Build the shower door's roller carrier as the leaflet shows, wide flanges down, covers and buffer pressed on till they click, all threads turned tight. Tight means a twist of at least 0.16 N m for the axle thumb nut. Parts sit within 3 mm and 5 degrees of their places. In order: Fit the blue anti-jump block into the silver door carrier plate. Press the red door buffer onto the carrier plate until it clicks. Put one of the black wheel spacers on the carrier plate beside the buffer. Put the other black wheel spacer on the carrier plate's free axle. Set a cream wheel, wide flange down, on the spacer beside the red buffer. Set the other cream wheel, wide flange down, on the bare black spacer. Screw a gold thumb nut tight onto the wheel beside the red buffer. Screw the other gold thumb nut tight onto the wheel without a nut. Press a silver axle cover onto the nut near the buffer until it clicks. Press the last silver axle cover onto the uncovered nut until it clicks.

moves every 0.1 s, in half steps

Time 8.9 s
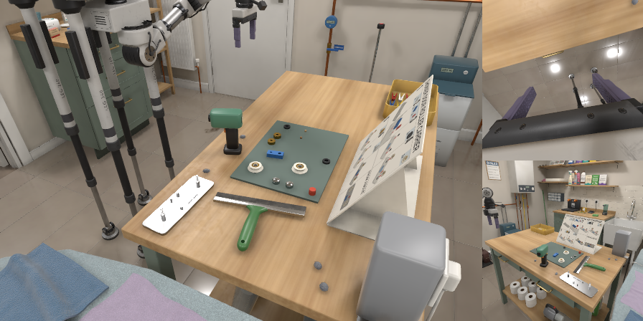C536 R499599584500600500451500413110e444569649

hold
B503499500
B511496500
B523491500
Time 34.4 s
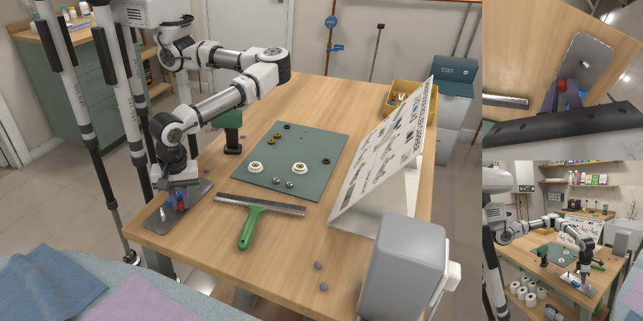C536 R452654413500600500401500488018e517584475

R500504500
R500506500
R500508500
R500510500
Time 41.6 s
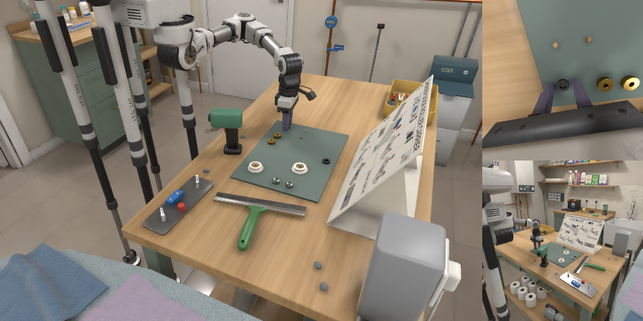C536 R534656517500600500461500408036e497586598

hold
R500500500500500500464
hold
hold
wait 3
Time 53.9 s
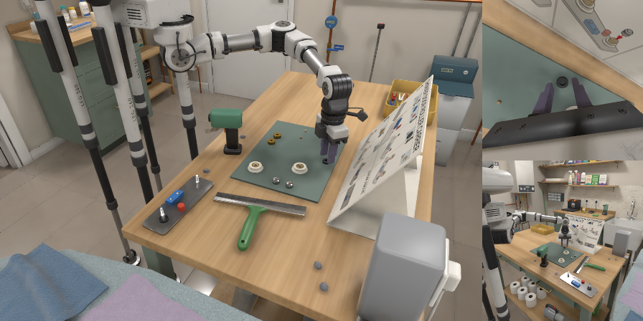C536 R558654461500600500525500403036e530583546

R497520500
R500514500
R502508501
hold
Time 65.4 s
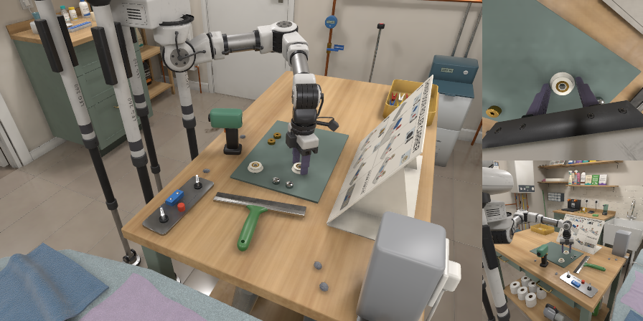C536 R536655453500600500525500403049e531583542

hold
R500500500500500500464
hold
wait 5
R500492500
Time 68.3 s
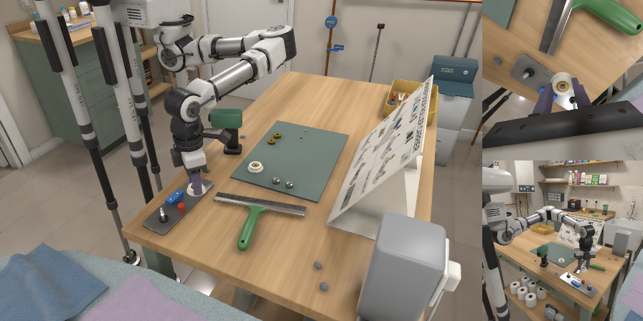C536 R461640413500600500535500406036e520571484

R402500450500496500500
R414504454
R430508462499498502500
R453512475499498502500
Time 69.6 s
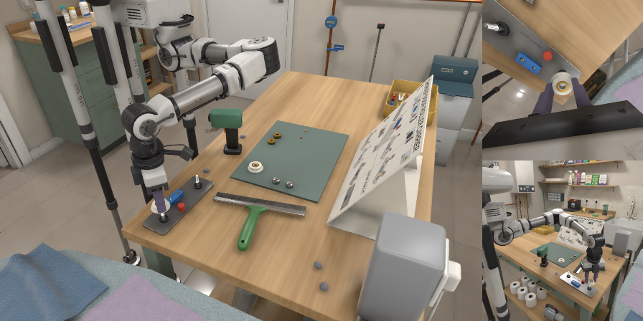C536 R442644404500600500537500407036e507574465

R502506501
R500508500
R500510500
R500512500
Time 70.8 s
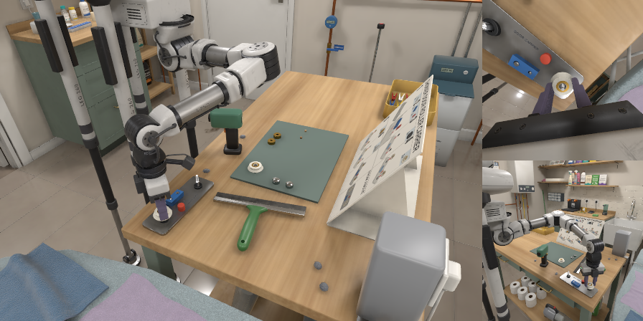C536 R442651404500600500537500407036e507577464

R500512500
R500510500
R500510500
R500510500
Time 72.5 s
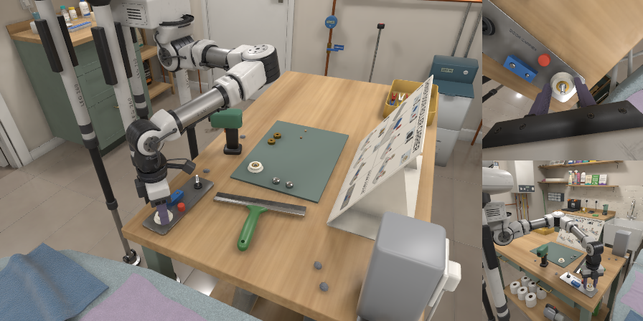C536 R442653404500600500537500407045e507578464

R500492500
R502478501
R503458503500498500500
R510448510500494500500
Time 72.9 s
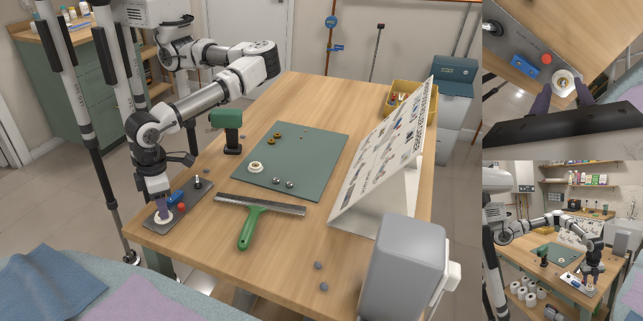C536 R443647404500600500538500408045e508576465

R527452524500484500500
R547464540500474500505
R569480558500464500500
R582494571500456500500
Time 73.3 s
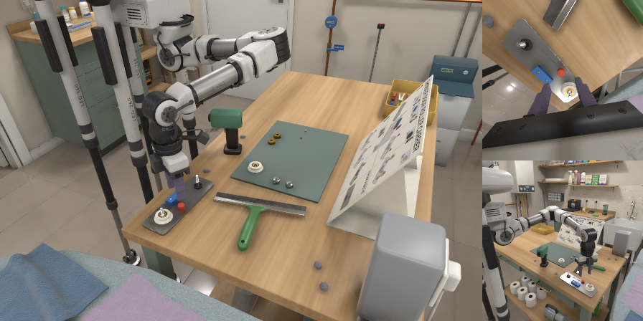C536 R454641414500600500557500418050e515570475

R588500576500452500500
R590500577503452500500
R590502577503452500500
R590504577500450500500
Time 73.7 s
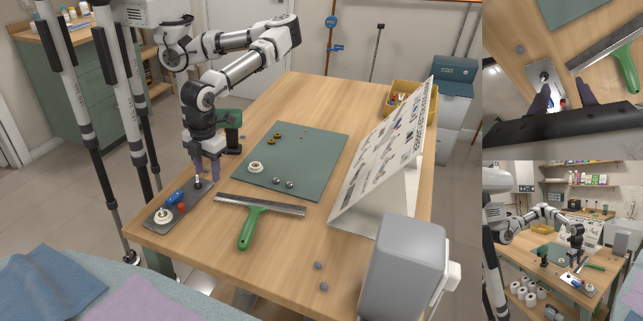C536 R472641430500600500582500442050e525567497

R588510576500450500500
R588518576503452500500
R586528574503452500500
R583532572500452500500
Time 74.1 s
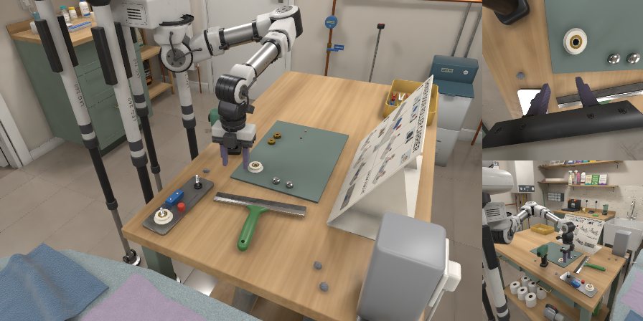C536 R490645446500600500597500475050e530567521

R575532566500456500500
R564528554500464500500
R544520538501476498500
R525512523501486498500
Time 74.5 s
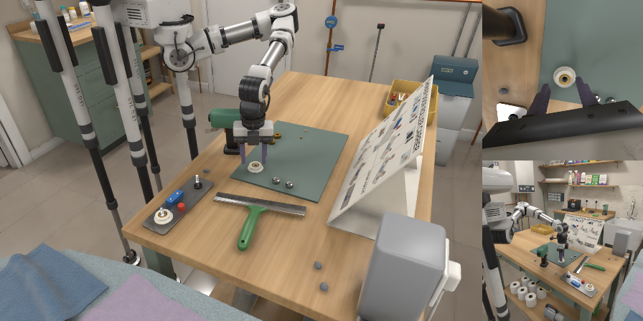C536 R502651456500600500600500497050e530568538

R511504509
R503500503500498500500
hold
hold
R500504500
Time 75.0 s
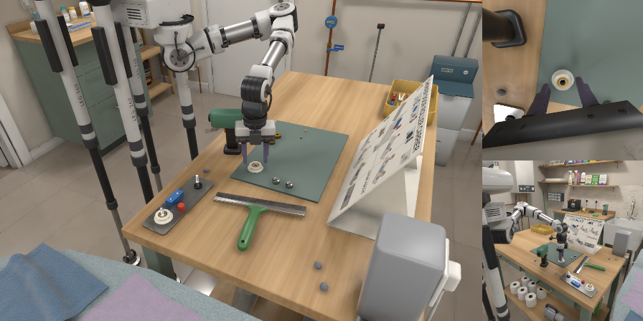C536 R503651457500600500600500499050e530568539

R501510498
R500516497
R498520499
R500518500
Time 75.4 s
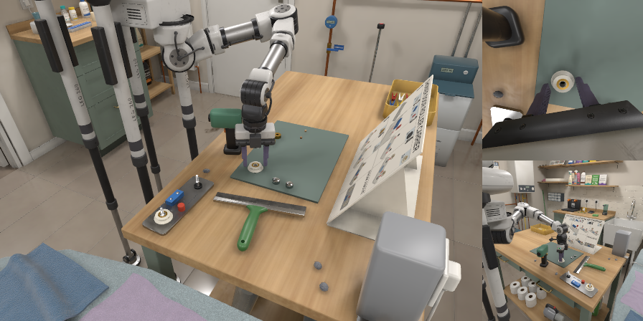C536 R503654456500600500600500499050e530570538

R500512500
hold
hold
R500500500500500500460
R500500500500500500460
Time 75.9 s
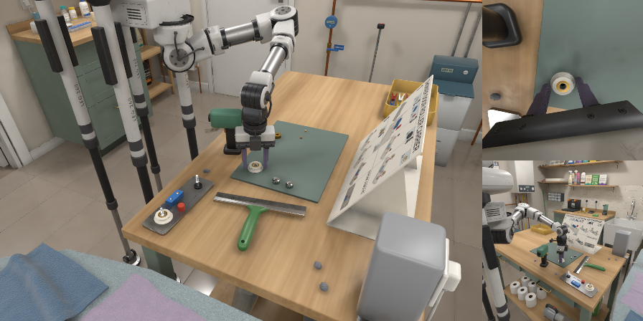C536 R503655456500600500600500499050e530571538

R500500500500500500460
hold
R500500500500500500460
hold
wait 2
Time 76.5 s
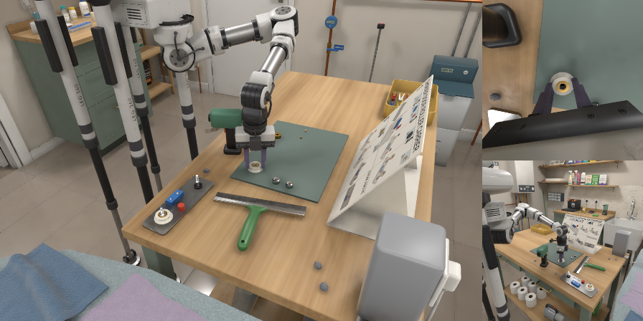C536 R503655456500600500600500499036e530571538

R500492500
R500482500
R500464500
R497450500500502500500
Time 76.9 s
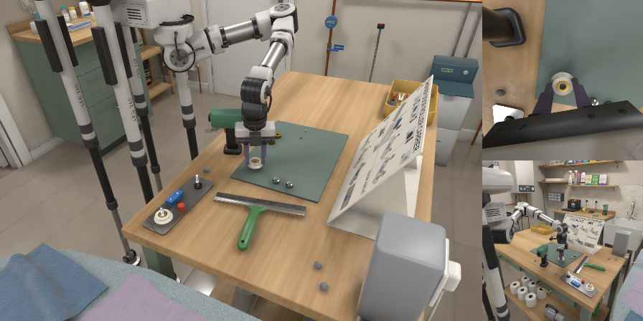C536 R503650456500600500600500499036e530569539

R487444494500510500500e494478498
R471450485500524500500e498484483
R447464473500542500500e503492458
R426478464500560500500
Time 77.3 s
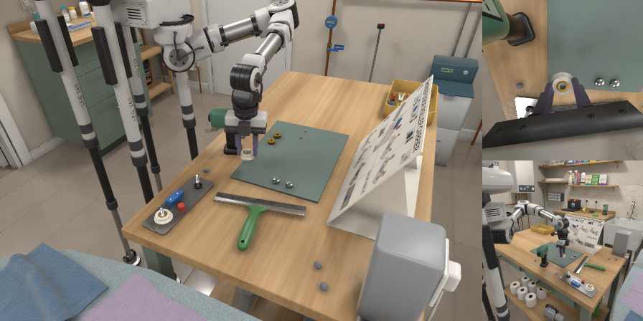C536 R495641452500600500597500477036e529565536

R410490456500572500500
R402498452502580501500
R399500450502582501500
R401502451500580500500
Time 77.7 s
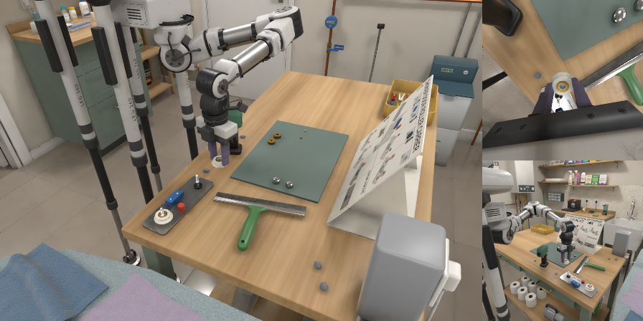C536 R475640442500600501569501428036e529566515

R414504457499570502500
R432508466499556502500
R456512478499536502500
R476516488500520500500
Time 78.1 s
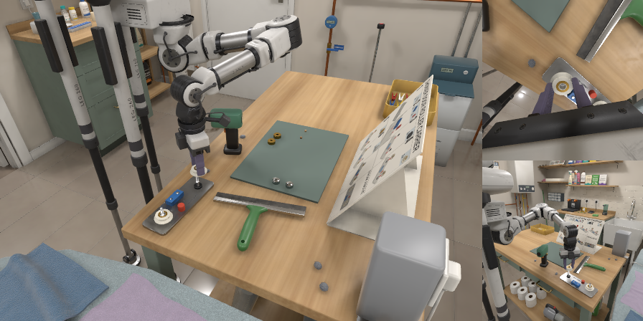C536 R462642436500600500539500408036e526568499

R491512495
R498508499
R500504500
hold
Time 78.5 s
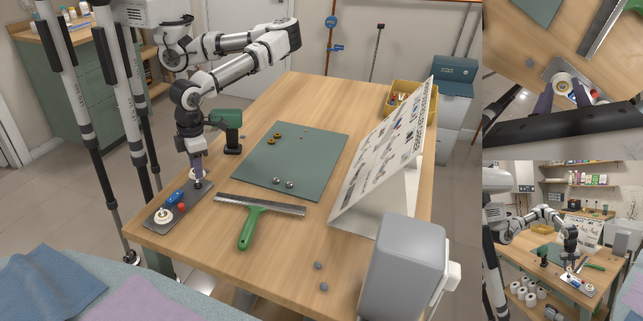C536 R461644436500600501538501407036e526570497

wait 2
R497502500
hold
R497504500
R499506502
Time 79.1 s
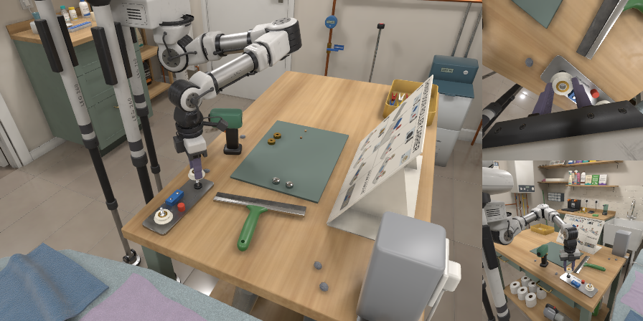C536 R461644436500600501538501407036e526570496

R499508502
R500510500
R500512500
R500512500
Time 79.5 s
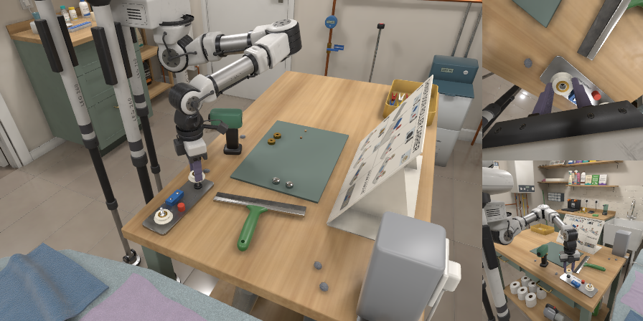C536 R461647436500600501538501407036e526571496

R500512500
R500512500
R500512500
R500510500
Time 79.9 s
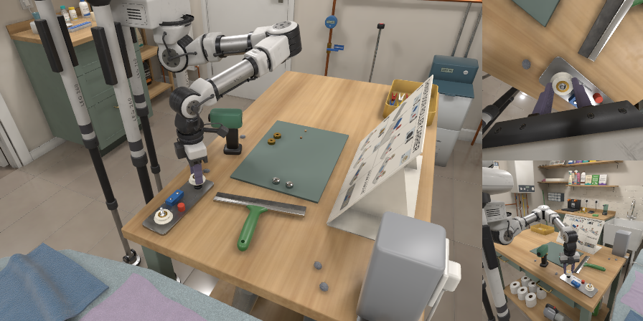C536 R461649436500600501538501407036e526572495

R500510500
R500512500
R500512500
R500512500
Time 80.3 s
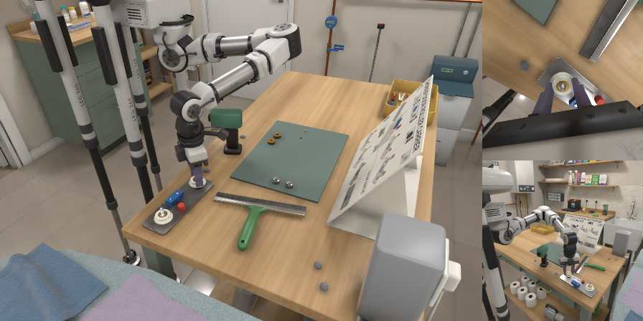C536 R461652436500600501538501407036e526573495

R500512500
R500510500
R500508500
R500506500
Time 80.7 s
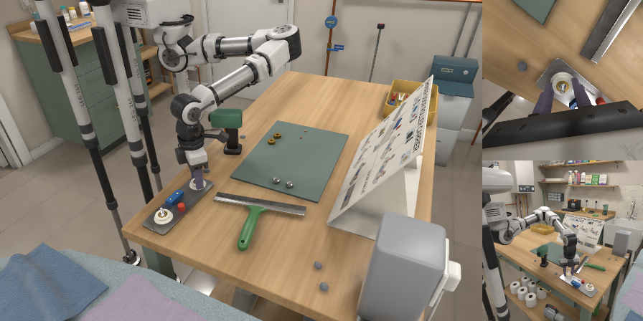C536 R461653436500600500538500407036e526574495

hold
hold
R500502500
R500500500500500500510
R500500500500500500509
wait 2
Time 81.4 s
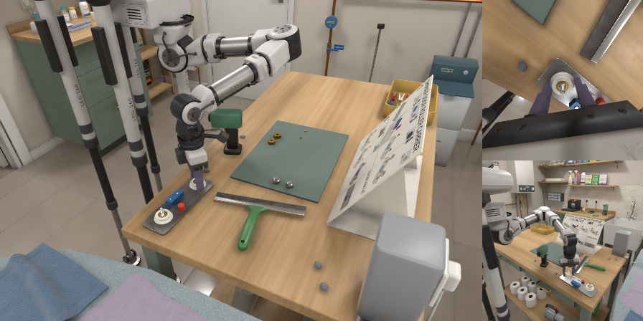C536 R461653436500600500538500407045e526574495

R500498500
R500492500
R500482500
R500464500
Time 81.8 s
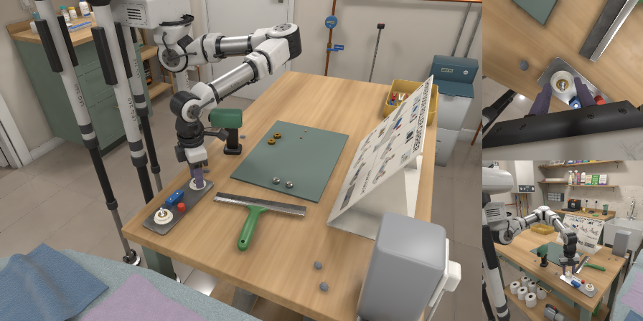C536 R461651436500600500538500407045e526573495

R502448501
R509440505500502500500
R520440511500506500489
R542454521500510500500
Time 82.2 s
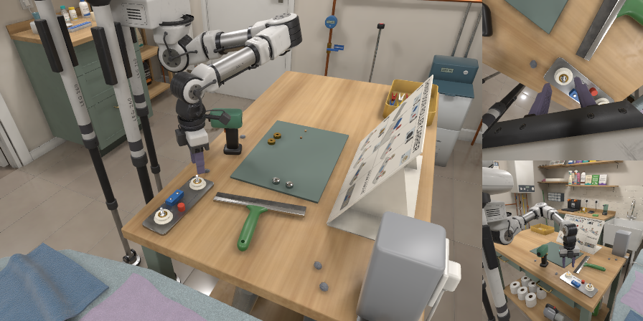C536 R464638437500600500535500406045e526567499

R563470533500514500500
R585486545500520500500
R598496550500522500500
R603500554501524498500
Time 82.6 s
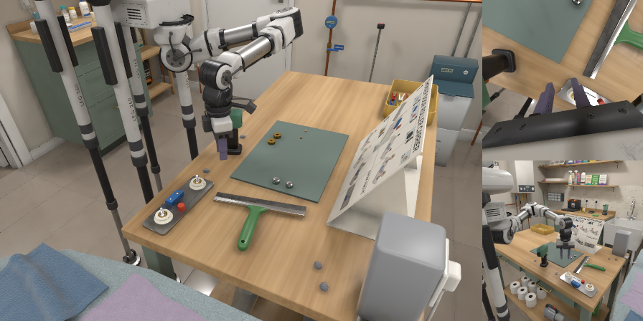C536 R482636447500600500522500402034e530567519

R603500554501524498500
R603500554501524498500
R599502556500524500500
R577500564500524500500
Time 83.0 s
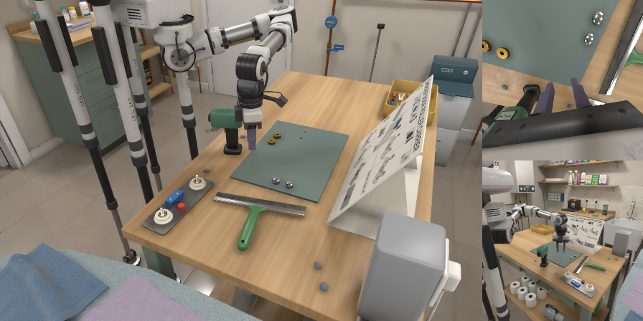C536 R502636459499600499504499400034e530571542

R552500573501524498500
R523502583501524498500e473514591
R504508591503524500500
R506518592503524500500
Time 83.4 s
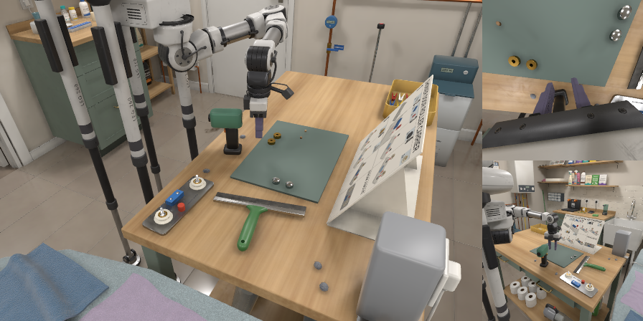C536 R507637476500600500486500401034e524574562

R521528589500524500500
R543540583500524500500
R560546576500524500500
R564546567503522500500
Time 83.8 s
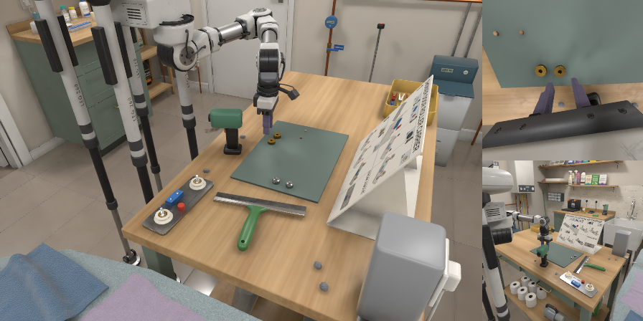C536 R516645493500600499469499405034e513579582

R556540558503518500500
R540528543501514498500
R526516526500508500500
R511508512500504500500
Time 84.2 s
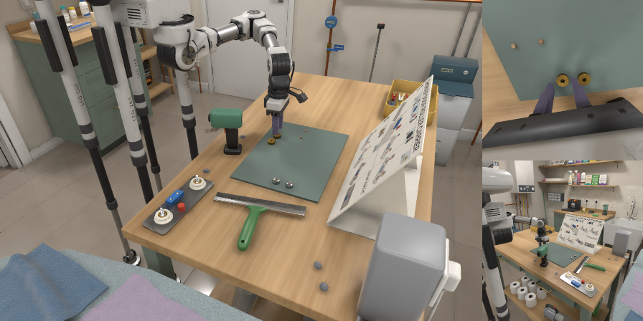C536 R524651501499600500461500408034e507582589

hold
hold
hold
R500504500
R501510498
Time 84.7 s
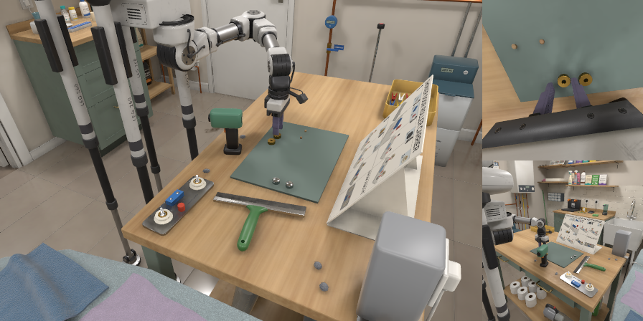C536 R524651501500600500461500408034e507583589

R500518497
R498522496
R497520497
R498514499
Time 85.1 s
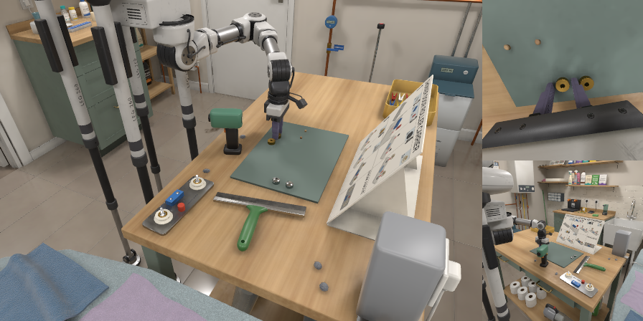C536 R523655501500600500461500408034e508585588

R500508500
hold
hold
R500500500500500500466
hold
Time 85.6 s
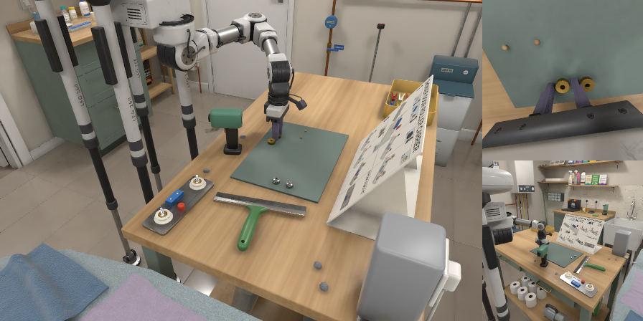C536 R523656501500600500461500408034e508585588

hold
hold
hold
hold
R500492500
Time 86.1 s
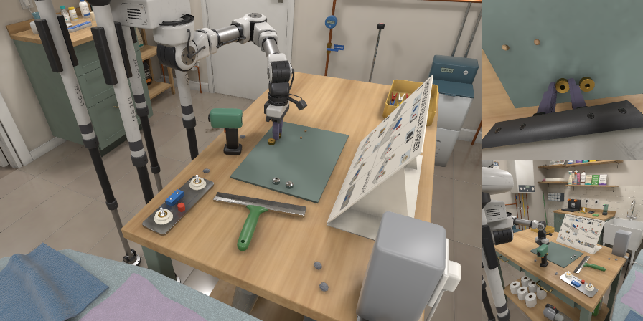C536 R523656501500600500461500408024e508585588

R500482500
R500464500
R500448500
R500436497500498500500e497474500
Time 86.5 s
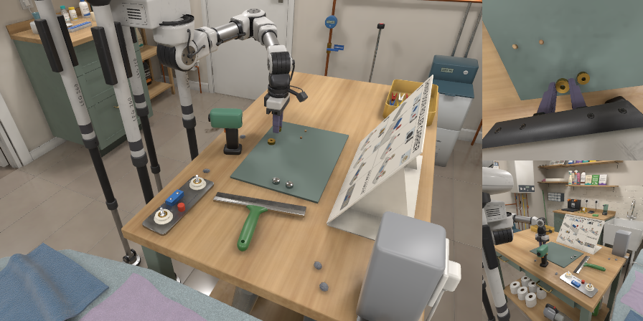C536 R524648501500600500461500408024e507581589

R498434490500496500500
R494442472500486500500
R490456451500476500500
R481476428500464500500
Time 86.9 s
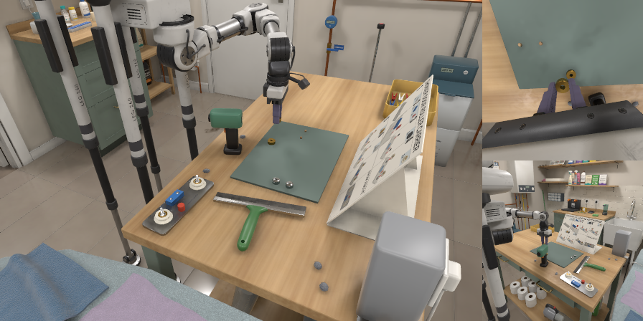C536 R522637493500600500473500404024e510575584

R469490411500454500500
R453496408500446500500
R439498410498444499500
R430500415497444500500
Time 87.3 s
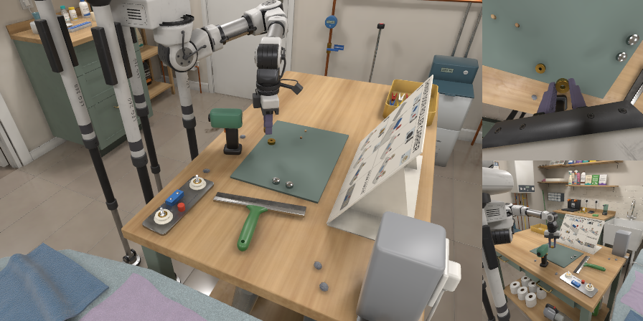C536 R512636474501600501511501401024e522570566

R423500417499444502500
R420500421499444502500
R420500421498444499500
R420500421497444500500
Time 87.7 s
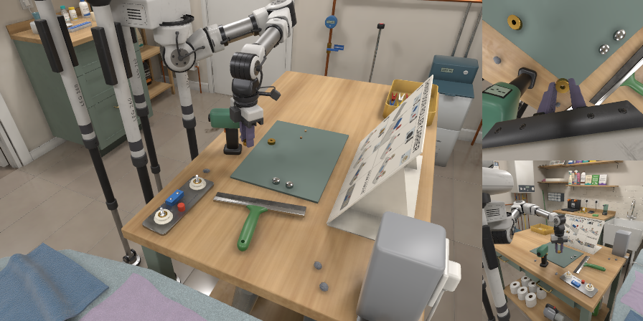C536 R495636458501600501549500413024e528566543

R420500418499444502500
R419500419499444502500
R420500421500444500500
R420498421497444500500
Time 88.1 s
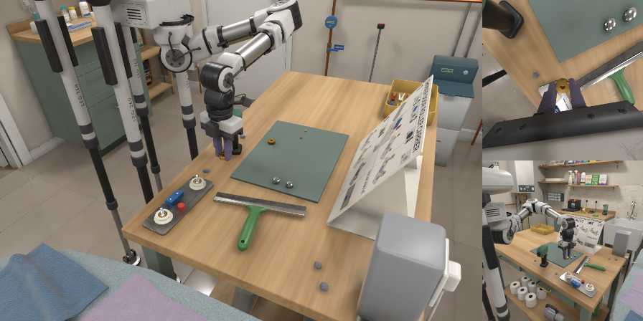C536 R478636441500600501580500440024e528561517

R421498419497442500500e474494382
R421500419499442502500e468496387
R420500421499444502500
R420500421500444500500
